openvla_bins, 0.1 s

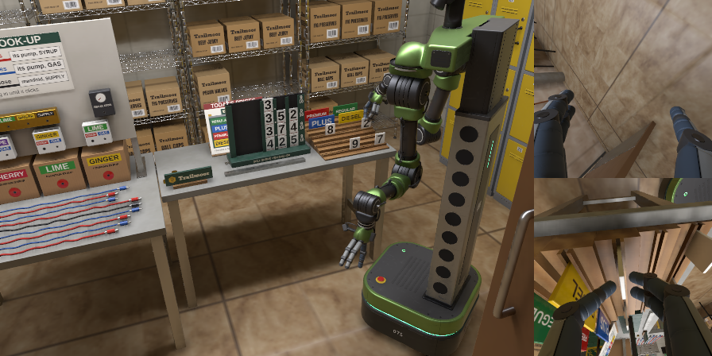R 542 -328 2363, -35 89 30, 31 41 -86, 18, tips 0 -18 146, 12 17 147, -12 17 147. L 312 311 1581, -33 94 2, 55 18 82, 126, tips 0 75 145, 12 -74 147, -12 -74 147. Base. Camera 1760, -6 -87 -49

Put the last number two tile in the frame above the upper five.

128 130 129 128 128 128 13 128 128 128 128 128 128 128 128 128 128 128 128 128 128 128 255 128 128 128 128 128 128 128 128 128 128 128 128
